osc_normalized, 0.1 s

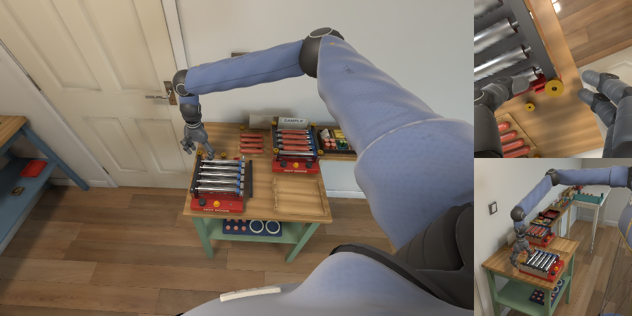R 796 -78 102, 0 0 -100, 76 65 0, 74, tips 0 -46 173, 15 51 176, -15 49 176. Base. Head -19 51. Camera 131 -30 869, 59 -20 -78, -33 -94 0

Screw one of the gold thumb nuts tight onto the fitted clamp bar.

[0.000, 0.000, 0.000, 0.000, 0.000, 0.000, -0.17, 0.000, -0.012, 0.002, 0.000, 0.000, 0.000, 0.000, 0.007, 0.005, 0.000, 0.000, 0.000, 0.000, 0.000]
